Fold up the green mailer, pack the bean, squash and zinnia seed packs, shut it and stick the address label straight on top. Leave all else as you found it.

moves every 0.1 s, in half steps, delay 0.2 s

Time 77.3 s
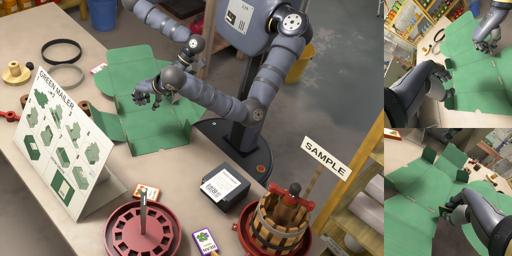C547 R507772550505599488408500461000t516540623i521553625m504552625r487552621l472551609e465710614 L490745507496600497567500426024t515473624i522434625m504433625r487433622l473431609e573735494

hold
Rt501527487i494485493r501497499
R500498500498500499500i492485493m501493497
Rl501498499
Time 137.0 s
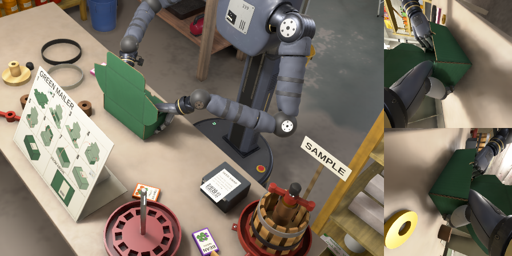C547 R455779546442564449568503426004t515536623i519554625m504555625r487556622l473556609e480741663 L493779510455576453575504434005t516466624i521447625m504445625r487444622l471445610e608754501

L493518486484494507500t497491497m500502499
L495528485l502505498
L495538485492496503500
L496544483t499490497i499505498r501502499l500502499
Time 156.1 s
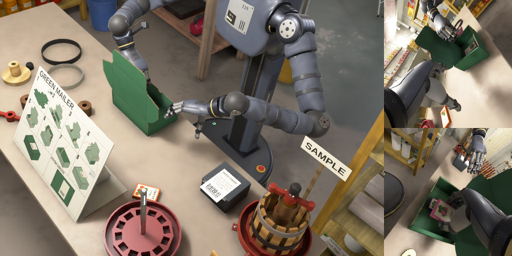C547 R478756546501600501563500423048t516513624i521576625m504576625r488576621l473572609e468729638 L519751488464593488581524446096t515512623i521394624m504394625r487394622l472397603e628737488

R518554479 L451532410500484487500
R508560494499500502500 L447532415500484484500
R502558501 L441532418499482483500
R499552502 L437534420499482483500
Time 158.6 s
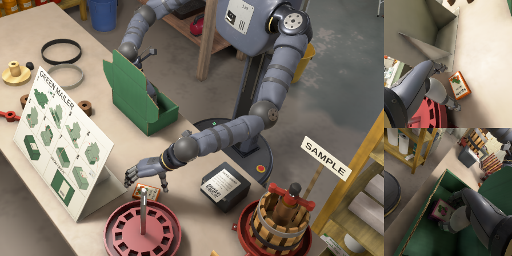C547 R485777538500600500563500423049t517513624i521576625m504576625r487576621l473572609e475738632 L492772441496599483597499475096t515512623i521394624m504394625r487393622l472397603e581728485

Rt500496500i500504500m500504500r500505500l500505500 L499538504
Rt499494500i500508500m500508500r500508500l500512500 L500524503
Rt499497500l501510500 L500508500
Rt498500500
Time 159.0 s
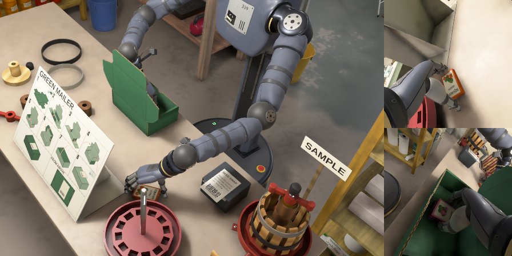C547 R485777538500600500563500423055t517509624i521579625m504580625r487580621l473576609e475738632 L492780442496598483597500476096t515512623i521394624m504393625r487393622l472397603e581731487

Rr501502500 Lt500491501i500504501m500504500r500505500l500504502
Rl499502500 Lt500484501i500512501m500512500r500512500l500510505
Lt500485501i500513501m500512500l500510505
Rl499502500 Lt500493500i500512500m500512500r500511500l500505502
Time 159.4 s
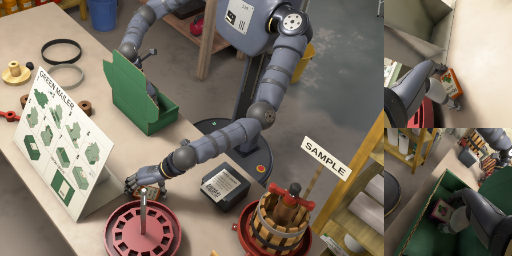C547 R485777538500600500563500423064t515507624i521586625m504586625r487586621l474586609e475738632 L492782442496598483597500476096t515510623i521395625m504394625r487394622l472398604e581731487

Li500499500m501500500
Lt500493500i500500501m500499500
Lt500487501i500501501r500499500
Lt500486501i500505501m500502500r501501500
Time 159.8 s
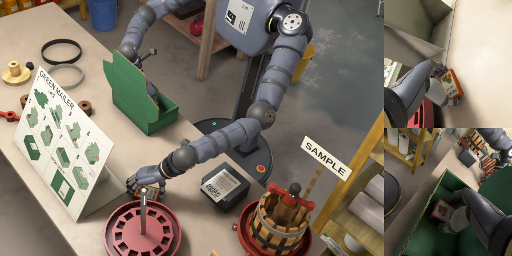C547 R485777538500600500563500423064t515507624i521586625m504586625r488587622l472589609e475738632 L492782442496598483597500476078t516500624i521407625m504407625r487407622l473408608e581731487

Li500506500
Li500508500m500504500l500501500
hold
Li500507501
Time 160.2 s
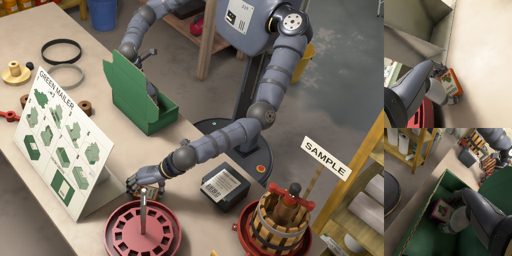C547 R485777538500600500563500423064t515507624i521586625m504586625r488587622l472589609e475738632 L492781442496598483597500476076t516496625i521405626m504405625r487406622l473407608e581731487

Li500506501
R500492500 L502494501
R500454500e484478497 L505470504
R499412502500502500500t500504500i500496500m500496500r500496500l500496500 L509444511502500501500
R500398513500510500500t500512500i500488500m500488500r500488500l500488500 L523438535504502501500
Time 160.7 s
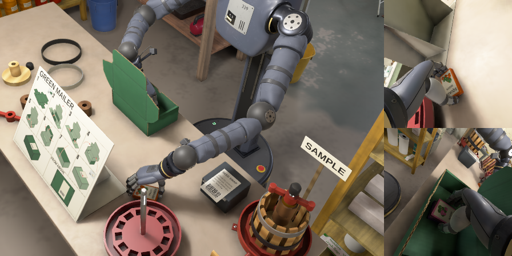C547 R485776538500600500563500423064t515507624i521586625m504586625r488587622l472589609e475738632 L492780442496598483597500476075t516496625i521406626m504405625r488406622l473408608e581731487

R500404524499520502500t500512500i500488500m500488500r500488500l500489500 L539448559506504500500
R498412533496530502500t500511500i500488500m500488500r500488500l500490500 L550462574507504501500
R497416537496534502500t500510500i500488500m500488500r500488500l500489500 L553470582507504501500
R493420536497536500500t500509500i500495500m500495500r500495500 L553474585507506501500
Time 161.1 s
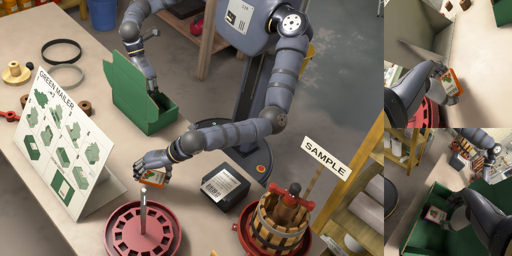C547 R484755541499600499555500416042t515518625i521575625m504575626r488576622l473577609e470731634 L498769451495599485597501475075t516496625i521406626m504405625r488406622l473408608e590732485

R490420533497538500500t500503500i500495500m500495500r500495500l500496500 L552474587507508501500
R490422531497538500500t500504500l500498500 L551478588507510501500
R487422528497536500500t500503499i500497499m500497499 L548478591506510502500
R482426524497536500500t500503500i500499500m500499500 L542478592504512501500
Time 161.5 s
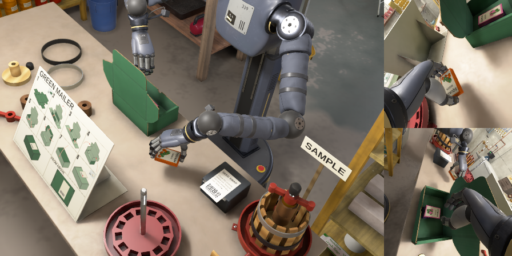C547 R483737549498600497530497405025t515526625i521566626m504566626r488567622l473568610e466725643 L510763470493599490595503470075t516496625i521406626m504405625r488406622l473408608e606737485

R480428520496538502500 L536480594503514500500
R474434515494538500500 L524482597503516500500
R470440511496536499500 L512484603503518500500
R462448507496536499500 L494486603500520500500
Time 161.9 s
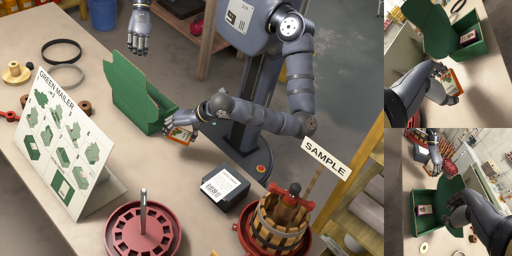C547 R479721554496600494502494400021t515529625i521565626m504565626r488566622l473567610e463718646 L518759490491599493592505461075t516496625i521406626m504405625r488406622l473408608e617738486

R456456505496538499500 L476490598497522500500
R448466500494538500500 L457494593497522500500
R440476493493536499500 L443496585497522500500
R431492488493536499500 L431496578494522500500
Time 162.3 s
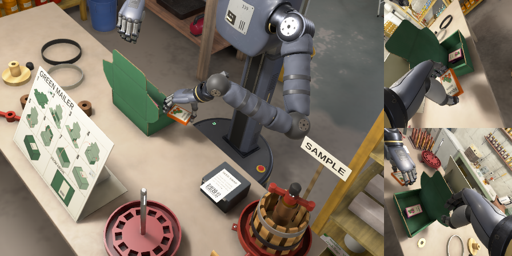C547 R470710555495600492474491404021t515529625i521565626m504565626r488566622l473567610e461712645 L516756512490599493585505448075t516496625i521406626m504405625r488406622l473408608e613740488

R428504486494534498500 L423498571494520500500
R452506491496522499500 L417500563494518500500
R484502497 L415504556493518502500
L424520548495514503500t501489500r499503500
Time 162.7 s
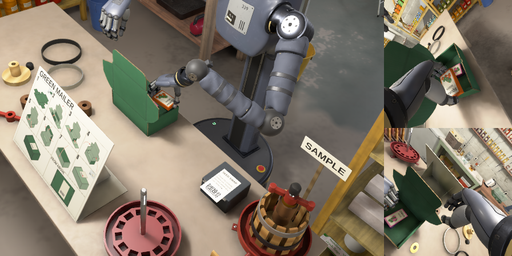C547 R456709552494599489450487414021t515529625i521565626m504565626r488566622l473567610e461710644 L500756528489599491576502435075t516496625i521406626m504405625r488406622l473408608e592743492

L439540540496512502500
L465562523
R501500498 L489574507
L501566498
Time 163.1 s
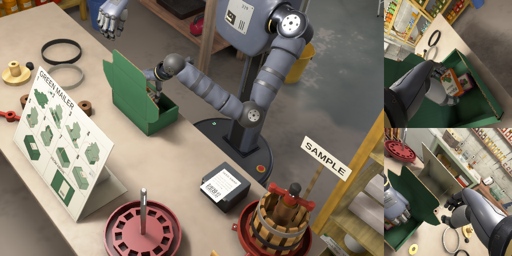C547 R455709552493599488449486415021t515529625i521565626m504565626r488566622l473567610e461710644 L485762538488598488569500427075t517496625i521406626m504405625r487406622l473408608e575742499

L503546497
L501522498t499489500
hold
hold
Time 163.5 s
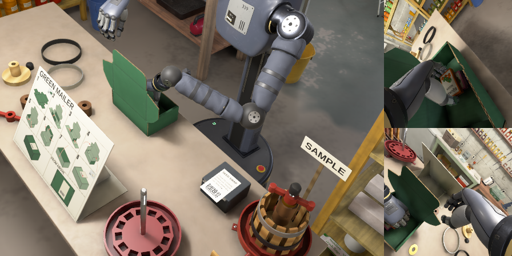C547 R455709552493599488449486415021t515529625i521565626m504565626r488566622l473567610e461710644 L485774538487598488569500427075t517496625i521406626m504406625r487407622l473408608e578747502

hold
L500500500
hold
hold
hold
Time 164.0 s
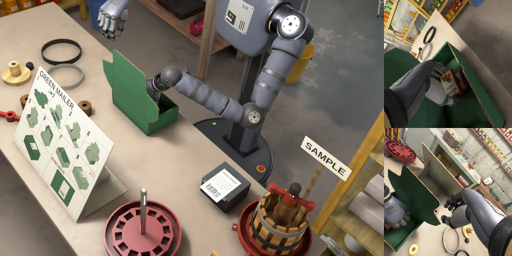C547 R455709552493599488449486415021t515529625i521565626m504565626r488566622l473567610e461710644 L484774538487598488569500427075t516496625i521406626m504406625r486407622l473408608e578747503

L500500500
hold
Lt498489500r501503500
hold
L500500500
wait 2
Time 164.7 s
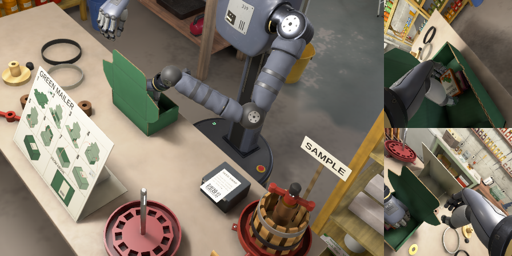C547 R455709552493599488449486415021t515529625i521565626m504565626r488566622l473567610e461710644 L484773538487598488569500427075t516496625i521406626m504406625r487407622l473408608e578747503

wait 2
Lt500494500i500504500m500501500r500502500
Lt500499500i500501500m500501500r500501500
Lt500501500i500498500m500499500r500498500l500499500
Lt500502500i500497500m500497500r500497500l500498500
Lt500503500i500496500m500495500r500496500l501498500
Lt500508500i500497501m500494500r500494500l500493497
Li500497500m500497500l500492496
Ll499493497
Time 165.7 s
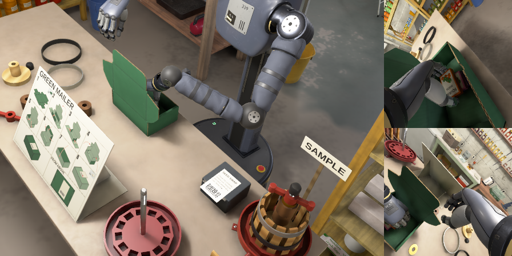C547 R455709552493599488449486415021t515529625i521565626m504565626r488566622l473567610e461710644 L484774538487598488569500427082t516499624i521403625m504403625r487404622l473406607e578747503

R500500500 Lt499501500
Li500495498
R508500488500504500500 L500484500i500493497l499500500
R521498466500512500500 L500450500i500492497r501500500
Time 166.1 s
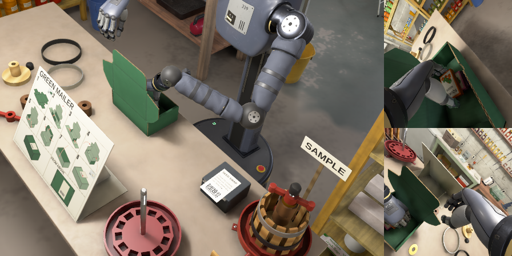C547 R455709552493599488449486415021t515529625i521565626m504565626r488566622l473567610e461710644 L484774538487598488569500427090t516506624i521403627m504400625r487399622l473399604e578747503

R533496446500518500500 L511430491t500496500i500498498m500504500r501505500l500503502
R536496439500520500500 L532436472501498498500i500500499l500502501
R536496439500520500500 L553456456501498496500i500500499l500502501
R538496440502518501500 L566472448498498496500r500501500l500501501
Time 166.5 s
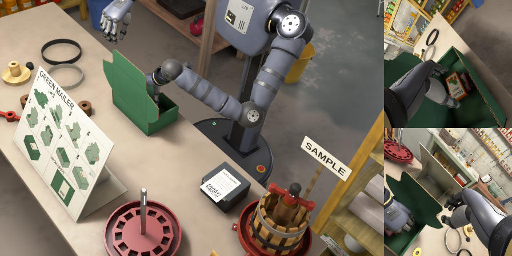C547 R459709546493599489443486419021t515529625i521565626m504565626r488566622l473567610e461710636 L485765538487598488569500427090t515505624i521401626m504400625r488400622l472400605e576744500

R537496442502518501500 L571486448495500496500m500501500
R537496442499520502500 L571496445492504493500t500499500i500493498
R529498454499516502500 L558502454492504493500t500494501i500495499m500502500
R515500476500508500500 L528502477497502497500t500501500i500494498m500501500
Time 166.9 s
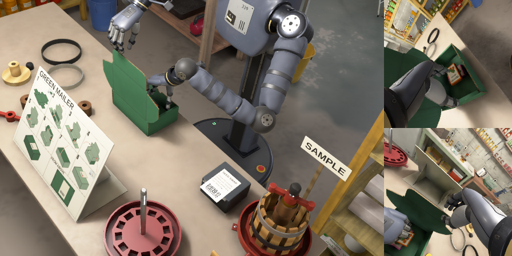C547 R467708533491599491432487428021t515529625i521565626m504565626r488566622l473567610e463707619 L498758527490599486570498428083t515502624i521405627m504403625r488404622l472403606e587741492

Lt500501500i501499499m500499500
Li500502499m500499500
Li500504500
Lt500495500i500501500m500502500
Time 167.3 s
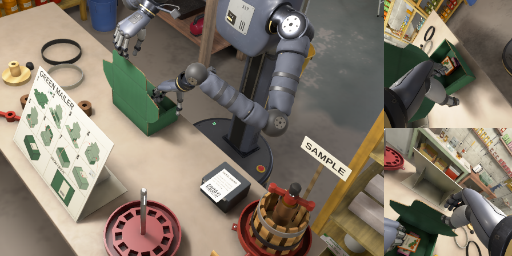C547 R471708526490599491427487433021t515529625i521565626m504565626r488566622l473567610e466705611 L506758521491598484568494427084t515501625i521400626m504405625r488404622l472403606e594739489

Lt500501500i500501500m500500501
L501500498i500501500m500500501
L501500498m500499500
hold
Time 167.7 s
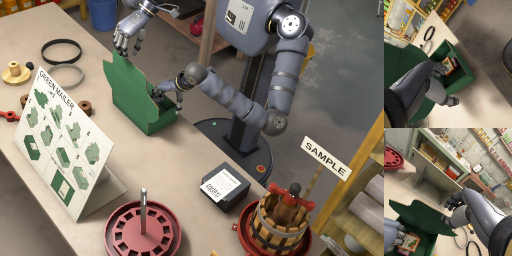C547 R471708527490599491427486433021t515529625i521565626m504565626r488566622l473567610e466705611 L506758521492598484568494427080t515499625i521403626m504405625r488404622l472403606e593739489

hold
hold
R501508498t500501500i500499500m500499500r500499500l500499500 L498540499
R501516498 L496580499
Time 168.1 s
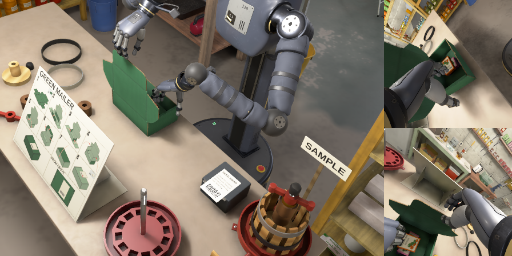C547 R470708527490599491427486433021t515529625i521565626m504565626r488566622l473567610e466705611 L506758521492598484568494427083t515503625i521404626m504404625r488404622l472403606e594739489

R501520498r500499500 L496592499497500500500
R500518500 L497582497
R502518501 L498560499
R502518501 L500540500
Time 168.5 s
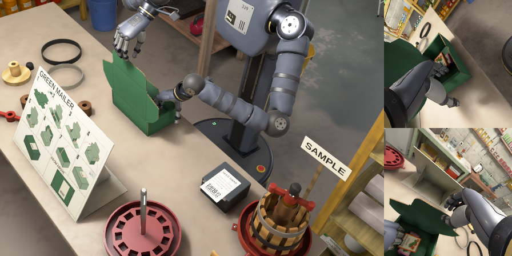C547 R471711526490599491427486433019t515530625i521564626m504564626r488565622l473566610e466707611 L505771521492598483568493427084t515503625i521404626m504404625r488404622l472403606e597744492

R500518500 L500528500
R498516499 L500526500
R498512499 L501526498
R497508497500500500500
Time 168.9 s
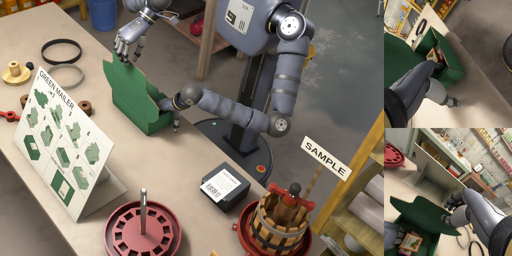C547 R471714526490599491427486433019t515530625i521564626m504564626r488565622l473566610e466710612 L505780521491598483568494427083t515503625i521405626m504404625r488404622l472403606e599746494

Li502498500
Rt500505500i500495500m500495500r500496500l500495500
Ri500494500m500494500r500495500l500494500 Li502497500
Rt500505500i500494500m500494500r500495500l500494500
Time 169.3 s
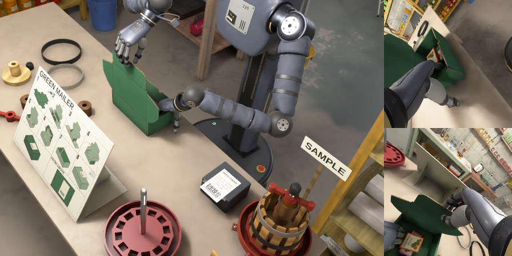C547 R471716526489599491427486433019t515530625i521564626m504564626r488565622l473566610e466711613 L505781521489598485568497427083t515503625i520406626m504404625r488404622l472403606e600747494

Rt500505500i500494500m500494500r500495500l500494500
Rt499505500i500494500m500494500r500495500l500494500 Li502496500
Rt499505500i500494500m500494500r500495500l500494500 L501524498i502496499
Rt500505499i500495499m500495499r500495500
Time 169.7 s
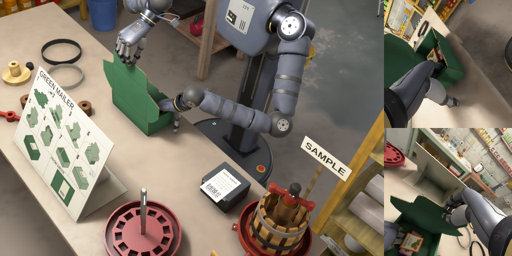C547 R471716526489599491427486433007t516536625i521557626m504557626r488559622l473559610e466711613 L505781521488598485568497427083t515503625i521406626m504404625r488404622l472403606e600747494

Rt501507497i500496498m500498498r500492500l500494500 Li502496499
Rt502519493i499491496m500496497 Li502496500
Rt504529486i499486493m500493496r500496498
Rt504531484i498485493r501494497
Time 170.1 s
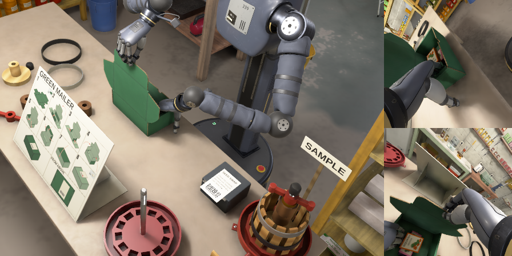C547 R471716526489599491427486433000t515538625i521553626m504553626r488553622l472553610e466711613 L505781521488598485568497427083t515503625i521405625m504404625r488404622l472403606e600747494

Rt504531485i498484493m501492496r501493497
Rr501494497
R493502499t505529486r501493497 Li502496500
R490502499t505530485r502493497
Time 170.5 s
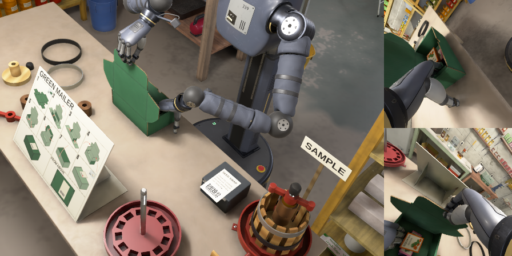C547 R471716526489599491427486433000t514540624i517552625m504553625r487552623l473549610e466711613 L505781520488598485568497427084t515503625i521404625m504404625r488404622l472403606e600747494

R490502499
Li502498499
hold
hold
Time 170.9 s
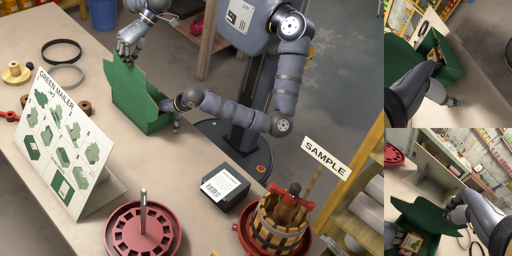C547 R471716526489599491427486433000t514540624i518552625m504552625r487552622l473549610e466711613 L505781520488598485568497427084t515503625i521402626m504404625r488404622l472403606e600747494

R508506509491502511500 Li503500500
R518508518480502520500e494516532
R518512518476500525500 Li503501501
R512518513475500526500
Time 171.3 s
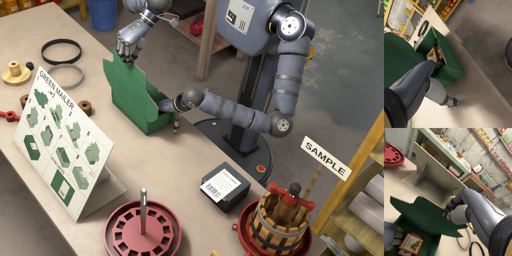C547 R471716527486598488427482434000t514540624i518552625m504552625r487552623l473549610e466711614 L505781520488598485568497427085t515503625i521402624m504404625r488404622l472403606e600747494

R509526511475500526500 Li503502501
R506534508476502525500
R505544507478502526500
R500552503478502526500r501493497 Li503503501
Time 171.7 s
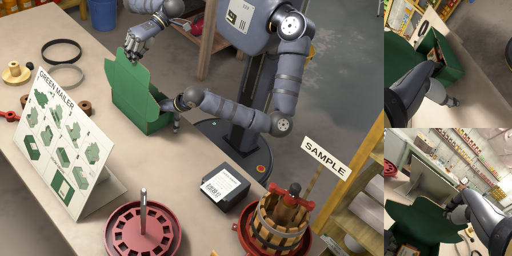C547 R474717530467590470434456439000t514541624i518552625m504553625r487553623l473549610e465716622 L505781520488598485568497427084t515503625i521402625m504404625r488404622l472403606e600747494

R496562499478500523500
R493560496478500523500e513540537
R493554496478500523500r501495498e512534532 Li503503501
R491550495479500521500
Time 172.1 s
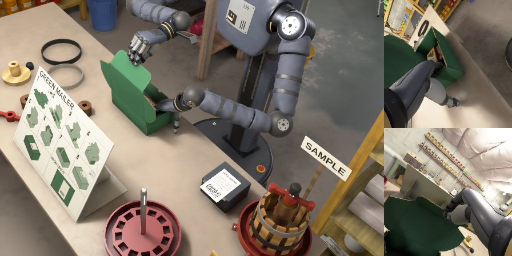C547 R476722531450574455445433450000t514540624i518553625m504553625r487552622l473549610e467725629 L505781521488598485568497427084t515503625i521403625m504404625r488404622l472403606e600747494

R490550494484500515500 Li503503501
R486550488489500509500
R486544488496500505500r500497499 Li503504501
R489536491499500502500
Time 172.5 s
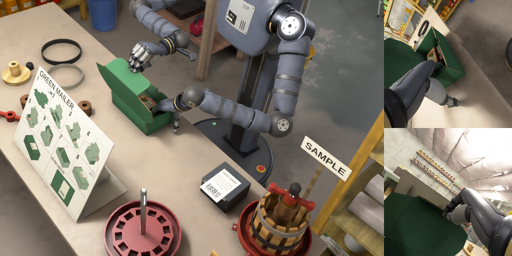C547 R475729530439556444459417462000t514539624i518552625m504553625r488552622l473549610e470731635 L505781521488598485568497427084t515503625i521403625m504404625r488404622l472403606e600747494

R491526495
R493522496502500494500 Li503505501
R494518498
R496514499505500491500
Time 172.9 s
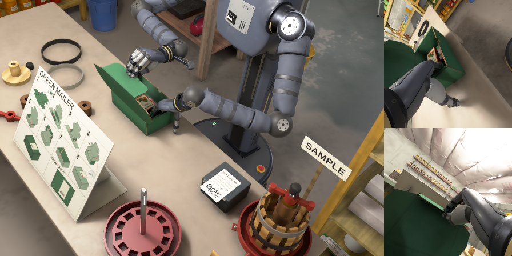C547 R473733529436550442464414465001t514537625i518552625m504554625r487552622l473549610e471734635 L505781521488598485568497427084t515503625i521403625m504404625r488404622l472403606e600747494

R503494505512500484500e491486495
R511474512521500476500
R514468515526500470500
R512468513527500468500 Li503505501
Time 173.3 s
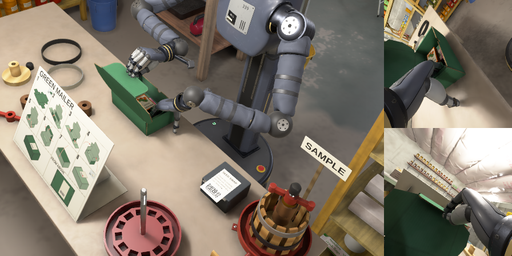C547 R474732530438554443460416463001t514537625i518552625m504554625r487552622l473549610e471732635 L505781521488598485568497427084t515503625i521403625m504404625r488404622l472403606e600747494

R509472511527500468500t504533484i502485494m500492497
R506478508523500473500e489468472
R502490504516500482500t504533483i501485493
Li503506501
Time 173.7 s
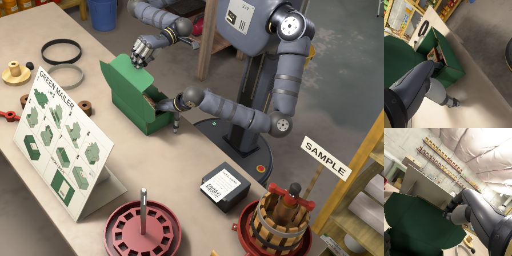C547 R478725533451574455445433450000t514538625i518552625m504553625r487551622l473549610e468727630 L505781521488598485568497427084t515503625i521404625m504404625r488404622l472403606e600747494

hold
R496506499
R496502499500500500500
hold
